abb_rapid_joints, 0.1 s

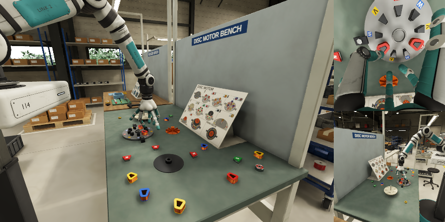R joints -40 51 95 2 33 -2, 486 367 70, -1 2 -100, 76 65 1, 50, tips 0 -33 146, 112 -37 130, 19 27 146, -19 27 146, -112 -37 130. Torso joints 840. Base. Camera 441 -465 389, 18 94 -28, 98 -19 -1
MoveAbsJ [-40.1,51.5,94.7,2.2,33.3,-2.4], vmax, fine, tool0;
g_MoveTo 50.0;
Set_thumb [0.0,-33.2,146.2];
Set_index [112.1,-36.6,129.5];
Set_middle [19.4,26.6,146.2];
Set_ring [-19.3,26.7,146.4];
Set_little [-112.0,-36.6,129.7];
Set_torso [840.4];
Set_base [0.0,0.0,0.0];

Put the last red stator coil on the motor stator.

MoveAbsJ [-33.4,50.5,96.2,2.1,32.7,5.5], vmax, fine, tool0;
g_MoveTo 50.5;
Set_thumb [0.0,-33.1,146.2];
Set_index [112.5,-36.8,129.2];
Set_middle [19.2,26.4,146.2];
Set_ring [-19.4,26.8,146.4];
Set_little [-112.6,-36.5,129.1];
